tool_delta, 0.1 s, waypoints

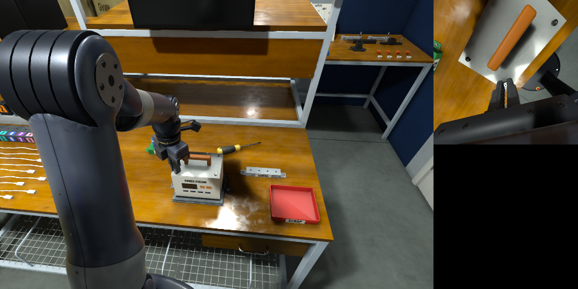R -145 559 490, -1 100 -1, 72 -1 -70, 8. Base. Camera 710, -2 68 73, 100 3 0

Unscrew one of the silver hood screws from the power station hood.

R500500501500499587506 B501500500
